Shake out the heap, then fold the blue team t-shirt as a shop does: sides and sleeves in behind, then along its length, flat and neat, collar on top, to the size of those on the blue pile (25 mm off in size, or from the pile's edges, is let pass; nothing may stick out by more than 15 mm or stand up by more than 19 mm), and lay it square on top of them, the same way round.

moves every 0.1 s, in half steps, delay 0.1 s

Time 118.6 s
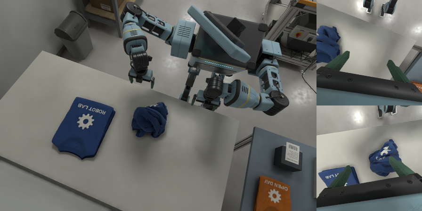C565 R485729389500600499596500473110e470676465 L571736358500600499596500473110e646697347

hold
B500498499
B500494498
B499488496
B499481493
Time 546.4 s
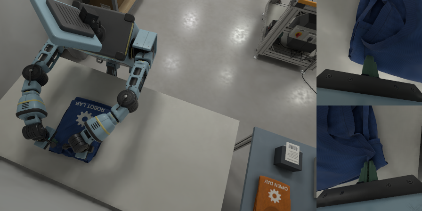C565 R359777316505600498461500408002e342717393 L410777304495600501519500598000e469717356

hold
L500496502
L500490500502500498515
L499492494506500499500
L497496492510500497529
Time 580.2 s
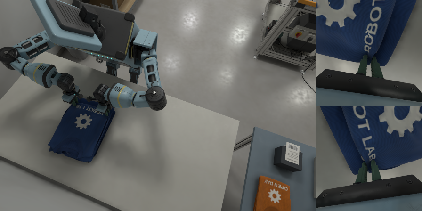C565 R377777379494598483469482406012e309709414 L429777363495598483528518594012e505707355

R497506492500500500500 L501506492498500498500
R495506491 L499506490
R495506491498500500500 L499508490498500500500
hold
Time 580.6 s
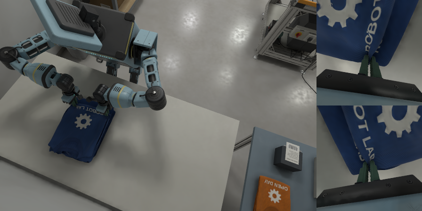C565 R376777378494598483470482406007e309709414 L428777362495598482529519594008e504707355

R499506496 L501506494
hold
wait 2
R499504496
R498500498498500502500 L502502498
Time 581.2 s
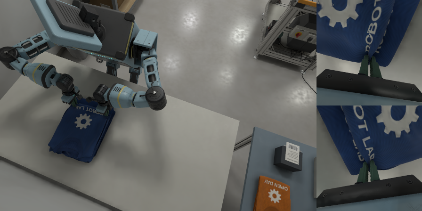C565 R376777377494598482470481407007e308709414 L428777361494598482529519594007e505707355

R500498502e500490500 L502498500496498500500
R501494506496500501500 L501496504496500501500
R501492506496500501500 L503494506496500501500e500486502
R503494510496500501500 L505494509494500501500e500486502
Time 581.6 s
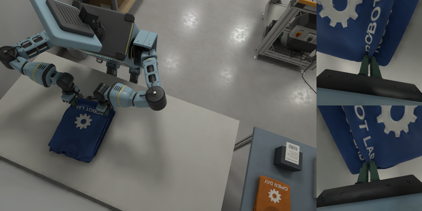C565 R376776378493598479470478407007e309707414 L428776362494598480528521593007e505706355

R504498515496500501500 L504498513494500501500
R504502515494500501500 L504500517496500501500
R504502515494500501500 L506500517496500501500
R504500517496500501500 L506500515494500501500
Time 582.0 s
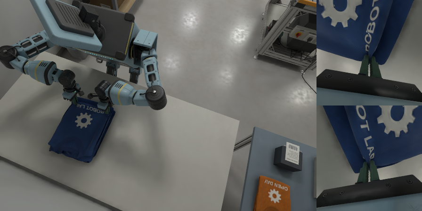C565 R377775381492597475470474408006e309707414 L429775365492597476528526593006e505705355

R506500517496500503500 L506500515494500501500
R506500515496500503500 L504500515496500501500
R504500515496500501500 L504500515496500501500
hold
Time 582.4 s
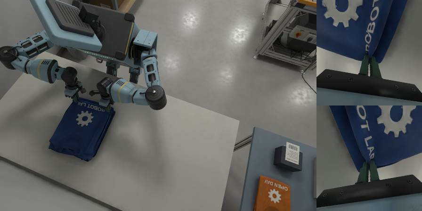C565 R378775384490595472471470409006e309707414 L430775368491595471528530591006e505705355

hold
R500500500500500500500
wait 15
R501502504 L501502504
R501502508 L503502508
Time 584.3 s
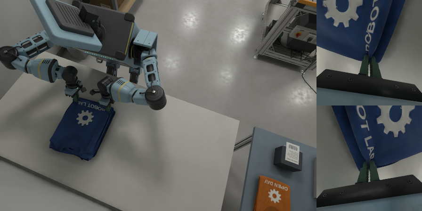C565 R378775385490595471471469409006e309707414 L431775369491595471528531591006e504705355

R503500510 L503500508
R503500508 L503500508
hold
hold
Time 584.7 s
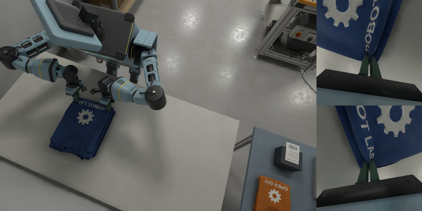C565 R379775386490595471471469409006e310707413 L431775370491595471528531591006e504705355

hold
R501498506504500499507 L501498504504500499507
R503498510506500497521 L503498510506500497521
R503498512508500497500 L504496513508500497500
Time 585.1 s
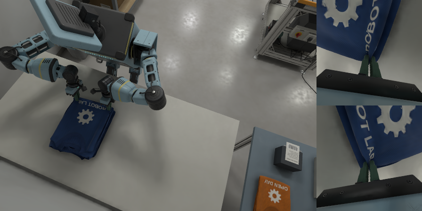C565 R379775387491596472471471409012e310707413 L431775371491596472528529591012e504705355

R504496513510500497500 L504494513510500497500
R506482515513500496500 L504482515512500497500
R504466515515500496500 L504468515515500496500
R498444498512500497500e497486506 L498444498513500496500e509464507
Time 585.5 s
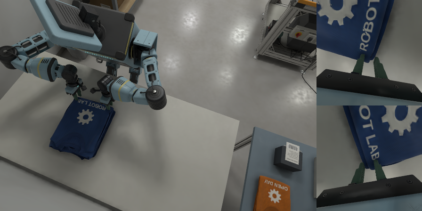C565 R380773390493598479470478407027e309706414 L432773374493598479528522593027e505704356

R493424477508500499500e498452514 L493424477506500497500e507454511
R490416467504502499500 L488414466504500499500e511456511
R490414463504502499500 L489414462504500499500e509460511
R486420452 L486420452e501464510
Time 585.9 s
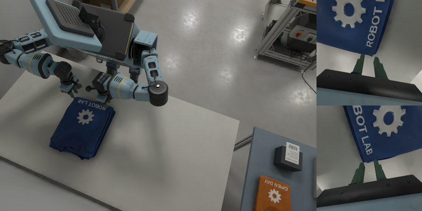C565 R379758387495599486469485406027e308697417 L431758371496599485529515595027e507696358

R481422439 L481424439
R480424433 L478426433
R480424431 L478424433
R480424431 L478424433
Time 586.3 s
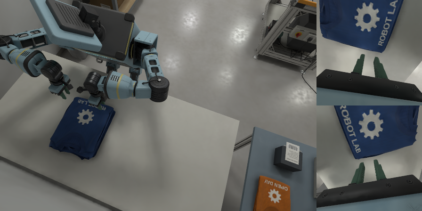C565 R375741375496599488469487406027e310691418 L428741359496599487529514595027e506689359

R481430437 L480428437
R489458462 L489458462
R496484487 L496486487
hold
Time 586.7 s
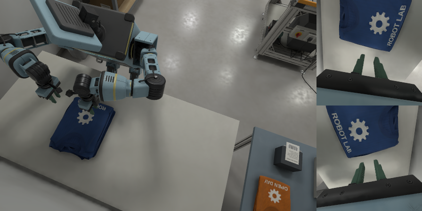C565 R372727363496599488469487406027e314686416 L424727347496599487529513595027e502685360

L500500500
hold
hold
R500502498
L500502500
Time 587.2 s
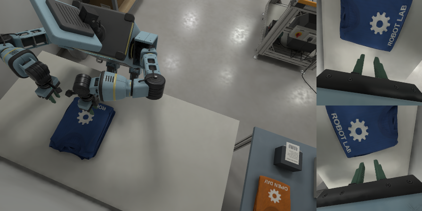C565 R372727363496599487469487406027e314686416 L424727347496599487529514595027e501685360

R500502500
hold
hold
hold
R494512487500514500500 L497510488500486500500
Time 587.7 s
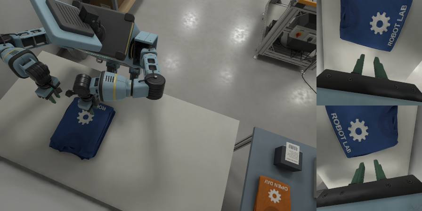C565 R372727363496599487469487406027e314687416 L424727347496599487529514595027e501685360

R489522476498526500500 L495522475502472502500
R487528472498530498500 L493528471502468502500e490504497
R487526472498532498503 L495526471500468500503
R487526472500532500500 L495526473500468500500
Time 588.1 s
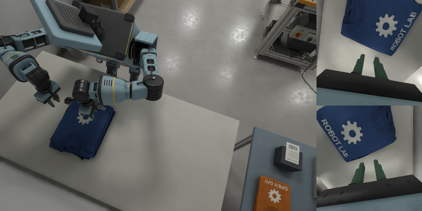C565 R370732358494599488452487413027e315688414 L423732342498599487510513599027e500686359

R487526472500532500500e509504491 L493528473500468502500
R487526472498532498500 L493528471500468502500
R487524474498532498500 L495526473500468502500
R487526474500530498500 L495524473500468502500
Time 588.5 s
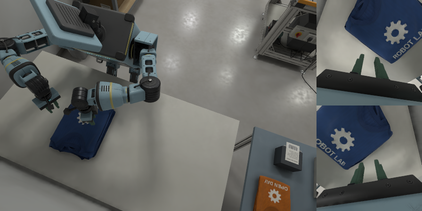C565 R367737352493599489433487427030e316690412 L422738336500599487486513598030e497688358

R487526472498530500500 L493526473500470500500
R487526472498532500500 L493528473502470500500
R487526474498532498503 L495526473502468502503
R487526474498530498500 L495526473500468502500
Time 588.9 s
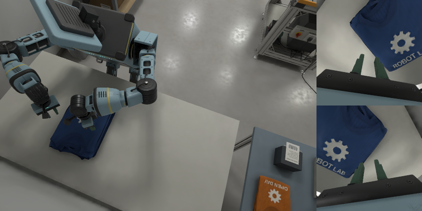C565 R364743346491599491417488445030e318692409 L420743330502599488463512592030e493691357

R487526472500530500500 L493526473500468500500
R489526472500532500500 L493526473500468500500
R489526472498532498500 L495528471500468502500
R487526474498532498500 L495526473500468502500
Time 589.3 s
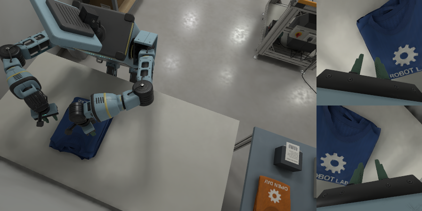C565 R361749340490599493407488466033e321696406 L419749324504599489442511581033e489694356

R487526474500530500500 L493526473500470502500e478510497
R487524472498530500500 L493526473500470502500e476510497
R487526472498532500503 L495526473500468500503e476510499
R489528474498532498500 L493526473500468500500
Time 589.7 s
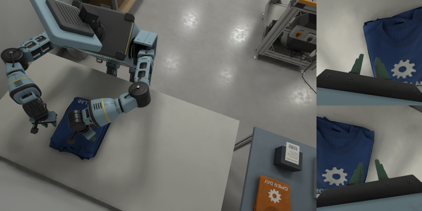C565 R359755334490599495401489489034e324699403 L418755318505599491425510565033e485697355

R489526474498532498500 L493526473500468502500
R487524472500530500500 L493526473500468502500
R487526472500530500500 L495526473500468502500
R489526472498532498500 L493528473500470502500
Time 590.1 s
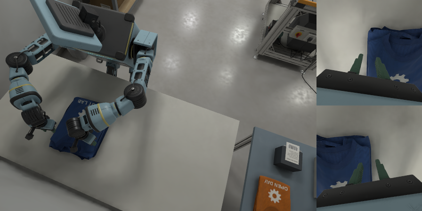C565 R356760329490599498401490513036e328702400 L416760312507600493411509545036e480700355

R489524474498530498500 L495524475500472500500
R494514485498518500500 L496516485500482500500
hold
hold
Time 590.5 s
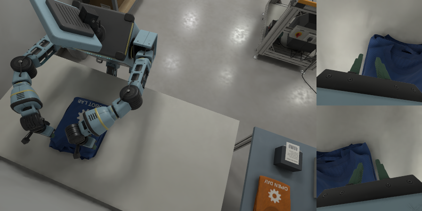C565 R354765324491600499405491530036e333706397 L416765308507600494405508529036e474704355

L500498500500500500500
hold
hold
hold
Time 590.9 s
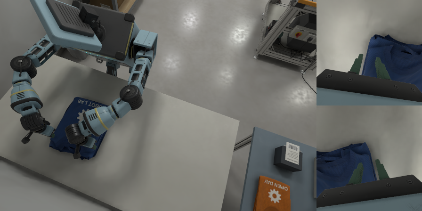C565 R354764324491600499405491530036e333706397 L416764308507600494405508529036e474704355

R500500500
L500498502
hold
hold
L500500500
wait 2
R500516500502500500500 L500516502
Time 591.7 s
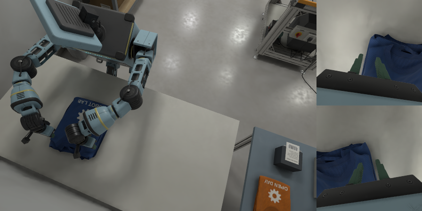C565 R354764324491600499405491529036e333706397 L415764308507600494405508529036e474704355

R502530502 L500532502502500498500
R501538504504500499500 L500540502504500499500
R500536504 L498536502
R501540504502500498500 L500536504502500500500
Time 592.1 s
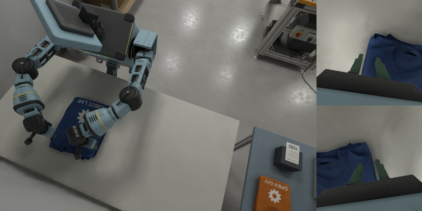C565 R355771325491600501405491529036e333709397 L415771308508600496405509529036e473707355

R502534502502500498500 L501534504
R500522502 L500522502502500500500
hold
hold
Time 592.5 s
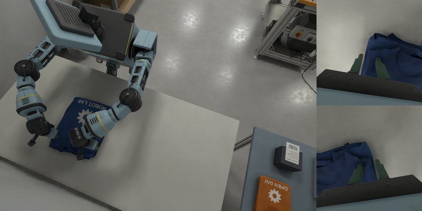C565 R355776326492600502405492529036e333713396 L415776309508600497405508529036e473711355

hold
R502502498500500500494 L498502500500500500494
R504502499500500498488 L496502501502500502488
R506500499 L494502503
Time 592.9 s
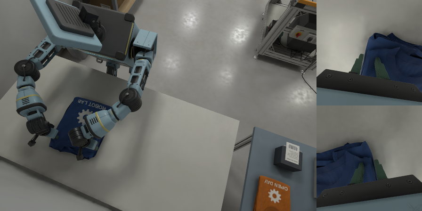C565 R355777325492600502405492529025e333713396 L415776309507600498405508530027e473711355

R504500497498500498494 L496500501502498502491
R506502497498500498500 L494500501
R506502499499500496491 L494502501500500502495
R506500499500500496491 L494502501500502504500
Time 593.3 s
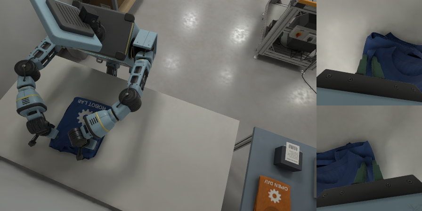C565 R356777325494600501405494529012e333713396 L414776309506600499404506529011e472711355

R506502499500500498497 L496500501501500504496
R506502497498500498500 L494500501
R506502497499500496500 L494500501500500502500
R506502499 L494500501500500504500
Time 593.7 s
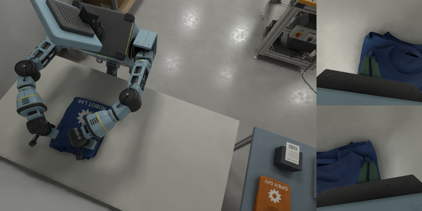C565 R358776325496600500404496529005e334713396 L412776310503600499404503529005e472712355

R506502499500500498500 L494500501501500504500
R504502499
L498502500
hold
hold
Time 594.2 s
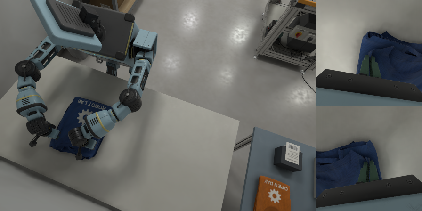C565 R358777324498600501404498529005e334713396 L412776310501600500404501529005e473712355

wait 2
R500486498496500498500 L499484496498500502500
R499468496492500499500e485476508 L499470494496500503500
R497460496492500499500e487468508 L501462492493500505500
R497462496494500499500e491474507 L501466492494500503500
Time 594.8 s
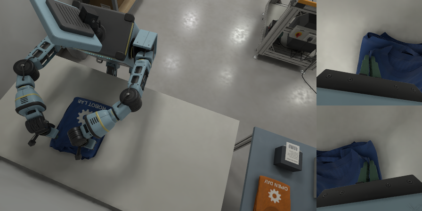C565 R358773324498600498404499529004e332711397 L411773309500600498404501529005e474710355

R495476489494500499500e496490503 L498476484494500503500
R492492485494500501500 L495494477496500501500
R490500481496500501500 L493500471496500501500
R492502481496500501500 L493504473496500501500
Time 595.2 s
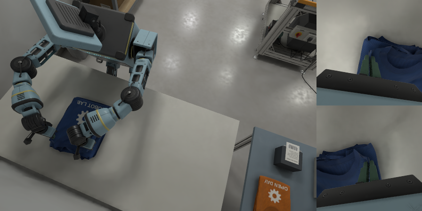C565 R357768322498600493404500529004e331708398 L411768306498600494404500529005e474707355

R494510483 L495512477
R496522485 L494522483
R497528488 L494526485
R497526488 L496524487
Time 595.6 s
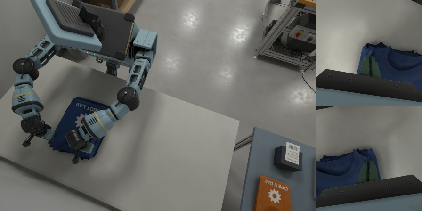C565 R356771318498600491404500529004e334710396 L410770301497600492404499529005e469710356

R499516492 L497516492
hold
hold
hold
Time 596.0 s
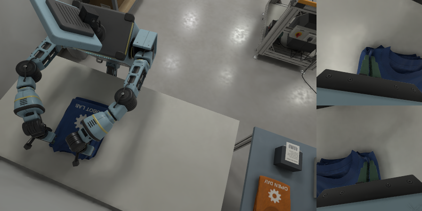C565 R356774317498600491404500529004e336712395 L409774299497600492404499529005e467713356

hold
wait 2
R499500496 L499500496
R495500491500500500505 L499500494500500500505
R493502495 L503500494
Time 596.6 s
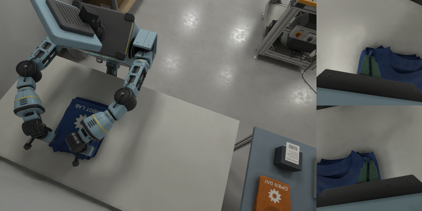C565 R355774316498600491404500530004e336712395 L409774299497600492404499529006e466713357

R492502501500500500515 L507500495500500500510
R492500503 L511500495
R489500505 L511500495
R483498506 L517500494
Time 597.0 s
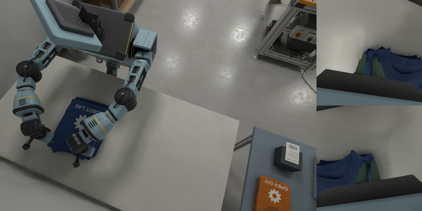C565 R353774316498600491404500529017e336713395 L411774298497600492404499529020e466713356

R477498509 L521498494
R477498509 L525498493
R478492511500500500507 L525492495500500500507
R490466515502500500500 L518468504
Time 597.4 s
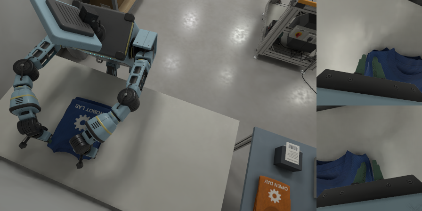C565 R349774318497600491404500529026e332712397 L415773297497600492404499529020e470712356

R502438518502500500506 L510438513502500498508
R511422522502500500500 L506422519
R509428521502500498500 L504428521
R507456511 L503456512502500500500
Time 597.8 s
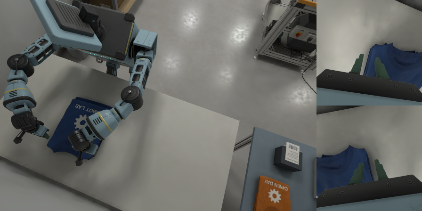C565 R349760322497600492404500529032e328706400 L417760300498600493404500529033e475706355

hold
R500502500502500500500
hold
R500500500
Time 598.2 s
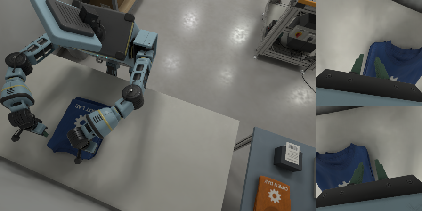C565 R350757323498600493404500529032e327703400 L418757300497600493404499529033e477703355

R503498504500498500500 L501498504500504500500
R512496518500486502500 L504496521498514498500
R518492530500476504503 L505492539498524498500
R523490539500472504500 L504490549498528498500
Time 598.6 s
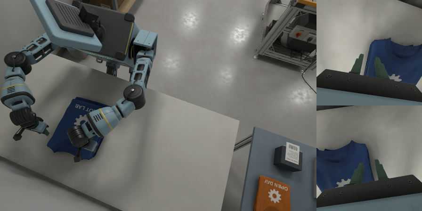C565 R351756325497600493403499523034e326703401 L418756303498600493407501536033e478702355

R525490541500470502500 L504488549498530498503
R523490539502470502500 L504490549498530498500
R524492537501472504500 L504490547498530498500e530478504
R526492537500470504500e486484514 L504490547498528498500e526480503
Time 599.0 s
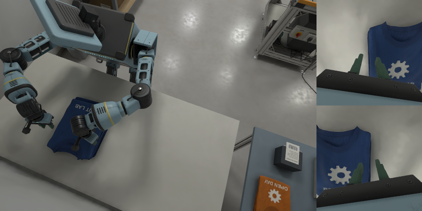C565 R357754334496600492400496501035e321700405 L419754314498600491417503556036e487699355

R523490539500470502503 L504490547499528496500
R523488539502472502500 L504490547498530498500
R523492539501472504500 L504490547498530498503
R526490537501472504500 L506490547498528498500
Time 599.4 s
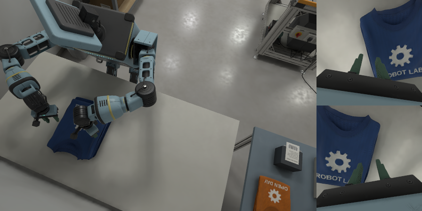C565 R362752342496599491402494479038e318698408 L420752324498599490431506572036e492696356

R526490537500470502500 L504490549499528496500
R523490539500470502500 L504490549499530496500
R521494539501472504500 L504492547498530498500
R519504539501472504500 L507502543500530498500
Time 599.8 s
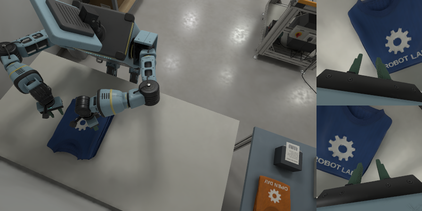C565 R368750352495599489411490456038e315696411 L421749336498599488451509587039e498694357

R515516540501470504500 L511514542500528498500
R513522542502470502500 L513522542498528498500
R513520542500472502500 L513520542498530498500
R513520540500472504500 L513520542499530496500
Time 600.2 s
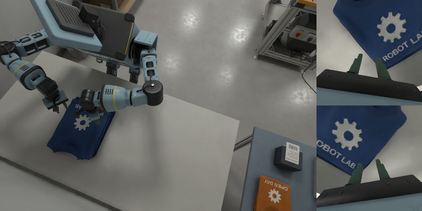C565 R370753360495599488421489439038e313697413 L423753344497599487469511594039e501695357

R511520540501470504500e491500509 L511520540499528496500e512500501
R511520542502470502500 L511520540498528498500e510496503
R513518542502472502500 L513518540498530498500e512504501
R513520542501472504500 L513518542498530498500e510506501
